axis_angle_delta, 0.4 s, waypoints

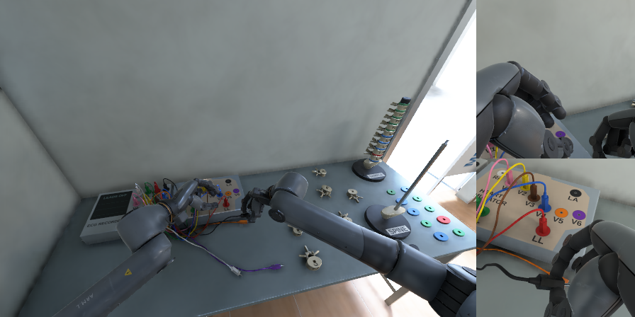R 551 -14 103, -29 40 -87, 95 22 -21, 0, tips 16 34 107, 25 56 108, 6 44 64, -13 42 57. L 531 86 216, 32 -67 -67, -93 -10 -34, 22, tips 17 -28 124, 25 -66 125, 6 -66 125, -13 -40 66. Base. Camera 137 2 668, 80 2 -61, 3 -100 0

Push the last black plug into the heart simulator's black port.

right position: 0.2 2.8 3.0; rotation: 0.58 0.58 -0.57 16.5; thumb: 0.2 1.0 -0.4; index: -0.1 -0.9 -0.5; middle: 0.0 0.0 0.0; ring: 0.0 -0.1 0.0
left position: 0.1 -0.5 -0.5; gripper: 2.2; thumb: 0.0 0.0 0.0; index: 0.0 -0.1 0.0; middle: 0.0 -0.1 0.0; ring: 0.0 0.0 -0.1
